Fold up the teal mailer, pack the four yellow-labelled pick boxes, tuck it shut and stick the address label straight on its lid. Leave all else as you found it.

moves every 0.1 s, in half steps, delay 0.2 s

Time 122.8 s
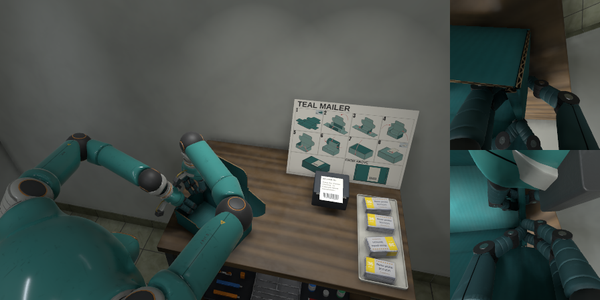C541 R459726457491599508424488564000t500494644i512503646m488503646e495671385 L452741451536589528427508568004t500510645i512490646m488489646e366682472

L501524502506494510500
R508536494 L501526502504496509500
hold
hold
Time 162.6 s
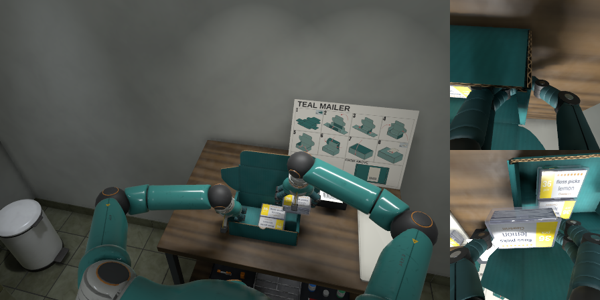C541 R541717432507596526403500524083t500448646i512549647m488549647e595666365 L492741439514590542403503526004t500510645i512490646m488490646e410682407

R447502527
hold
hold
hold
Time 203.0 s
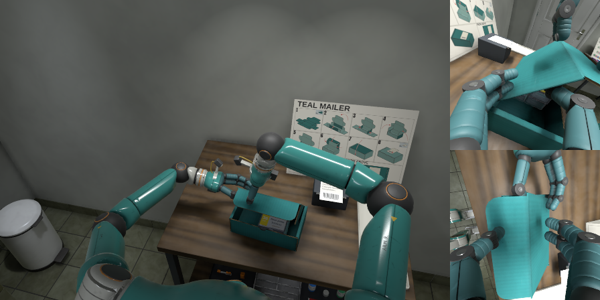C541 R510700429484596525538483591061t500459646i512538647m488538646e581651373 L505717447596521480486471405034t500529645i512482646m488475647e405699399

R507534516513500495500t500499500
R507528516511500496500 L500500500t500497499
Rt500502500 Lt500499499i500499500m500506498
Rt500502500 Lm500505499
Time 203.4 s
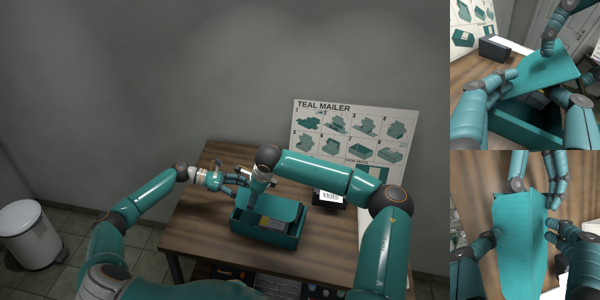C541 R511708432487593533537474589064t500456646i512538647m488538646e582654373 L505717447596521480487471405031t500526645i512483646m488475647e405699399

Rt500502499 Lt500501500i500498501
Rt500502499 Lm500504499
R500500500t500502500 L500498500506502499500t500495499i500503499m500508498
R500492500498500500500t500503500 L502496499522504501500t500487496i500509497m500514496
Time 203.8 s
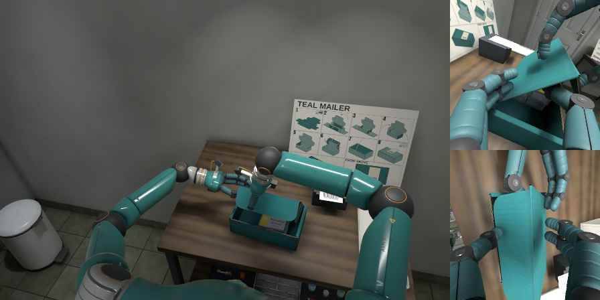C541 R511708432487593533537473589062t500458645i512538647m488538646e582654373 L505717447596521480487471405032t500527645i512481646m488475647e405699399

R498486500496498501500 L502496499533506501500t500479492i500515494m500519493
R497484497t500503500 L502496500537506500500t500481493i500513495m500517494e493488503
R499484498498500501500 L502496500537506500500t500484494i500511496m500519493
R500484500496500501500 L500494498536504502500t500488496m500519494
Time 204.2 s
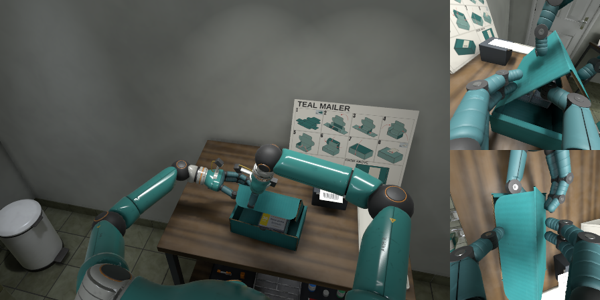C541 R510706432486594531536475590060t500461645i512538647m488538646e582654373 L506716447595524481483488402014t500517642i512491642m488481645e405698399

R500484502493500503500 L499498496536504504500t500489496i500505499m500519493
R498482500493500503500 L499496494536504504500i500507499m500518494
R501480502495500503500 L502496492536506504500t500489496i500509497
R503474507495500503500 L504498491538506505500i500511496
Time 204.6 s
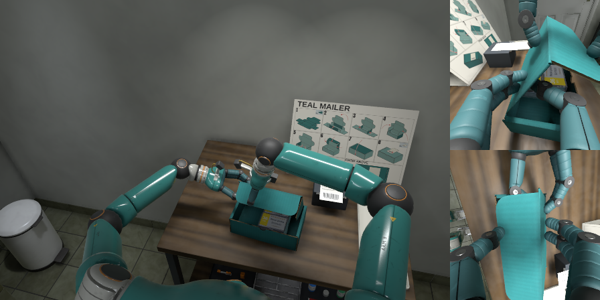C541 R510702431485595527537480591061t500460645i512538647m488538646e581652373 L506715447594531485480516403004t500512641i512495642m488487645e403696399

R503468513495500503500t500503500 L504498491538506505500t500488496i500512495m500514495
R505466515496500501500t500505500 L505500489536508506500i500514493
R508466518498502501500t500507500 L505502489532508505500t500494498i500508497m500505498
R511466523498502501500t500509500 L503504486525506506500t500501499i500502499m500499499
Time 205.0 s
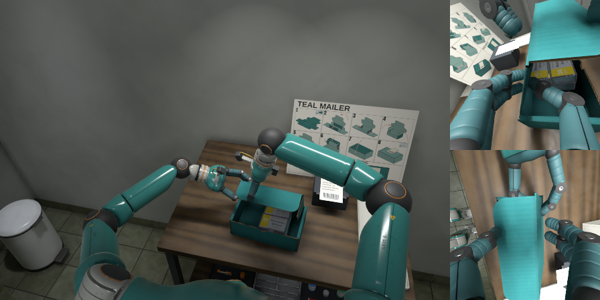C541 R511696432483596522536485592065t500455646i512538647m488538646e579649374 L506714446592538492474544414002t500511642i512493644m488492645e400695398

R516466530498502501500t500511500 L503508486516506504500t500503500i500502499m500497500
R520466538500502502500t500513499 L503510486508506502500t500505500i500503498m500496500
R523466542500502502500t500514499 L503510486504504501500t500505500i500505497m500497499
R525466543t500516499 L502510484t500510502i500500498m500491500
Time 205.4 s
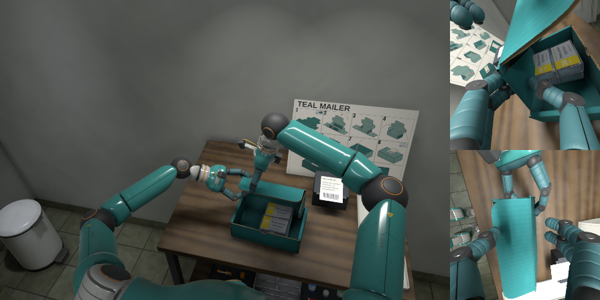C541 R513688437482597519537489592067t500454646i512538647m488538646e576646375 L506714446591541495471555422013t500513642i512481647m488487646e399694398

R520474536500502500500t500517498 L498510483501504502500t500521503i500493498m500482500
Rt500518498 L489510487t500524503i500495498m500479501
R504500509t500515498 L481508494t500521502i500498498m500488501e485498494
L478504497t500510501m500497501e483496494
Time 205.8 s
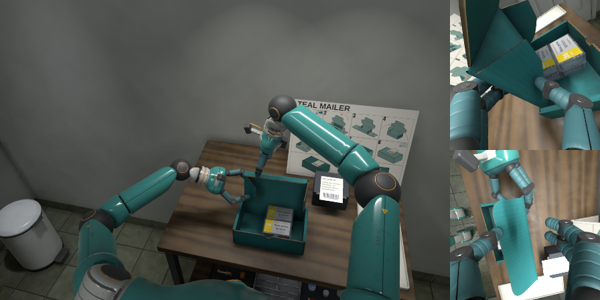C541 R517683443481597516537492593060t500460645i512538647m488538646e573644375 L506715444591542495470556423040t500528644i512467647m488475646e398695398

Rt500506499 L478502499t500496500m500503500e485498492
Rt500502500 L479502501t500483498i500510499m500510499e487500493
R501504502t500500501 L481504504t500475495i500517498m500516497
Rt500498501 L485504505t500476493i500520496m500517495
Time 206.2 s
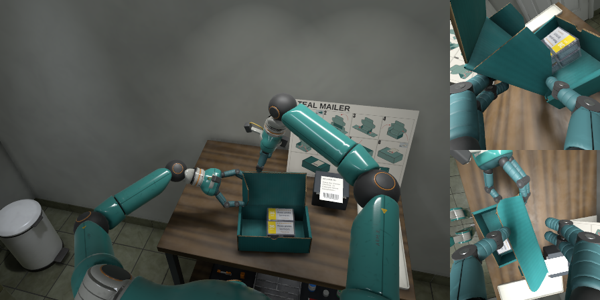C541 R517683443481597518537491592051t500469644i512538647m488538646e573644376 L501716444591542494469556423051t500535645i512464646m488470646e394694396

Rt500497501 L487500505t500506502i500501501m500493501
Rt500497500 L485500505
Rt500497500 L485500505i500491502
Rt500496500 L487500505i500496500
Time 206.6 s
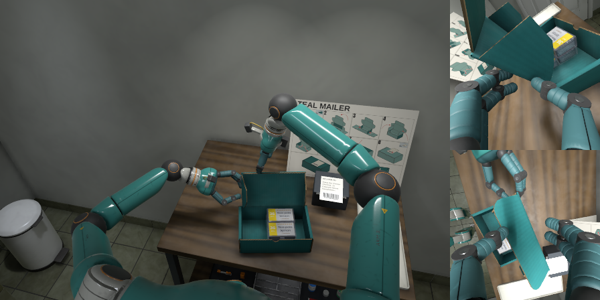C541 R517683444481597518537490592054t500466645i512538647m488538646e573644376 L498717445591542494469556423030t500522643i512473646m488477645e393694395

L484500507i500499500
Rt500497500 L480498508t500501500
Rt500497501 L473494508
L467488511
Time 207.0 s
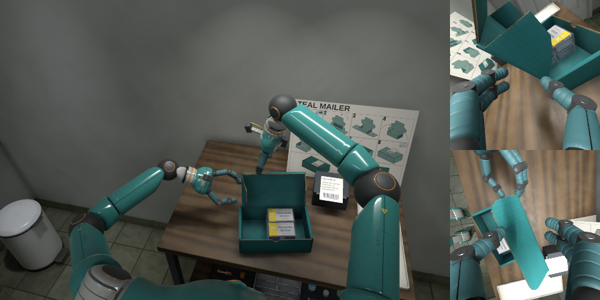C541 R517683444481597518537490592058t500463645i512538647m488538646e573644376 L494716446591542494469556423047t500532646i512468647m488468647e392694395

L471496518503504505500
L487510528507512514500
L502522535511518523500
L509530539512520527500
